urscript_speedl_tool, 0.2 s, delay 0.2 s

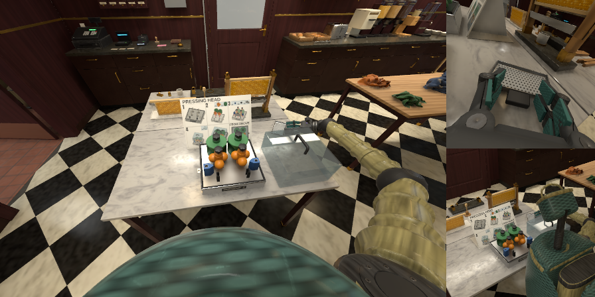R 454 661 820, -83 40 39, 42 -1 91, 66. Base. Camera 693, 0 73 68, 100 0 0

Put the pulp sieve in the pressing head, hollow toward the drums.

speedl(in_tool([0.000, 0.000, 0.000, 0.00, 0.00, 0.00]), a=5)
rq_move(190)
set_base([0.000, 0.000, 0.00])
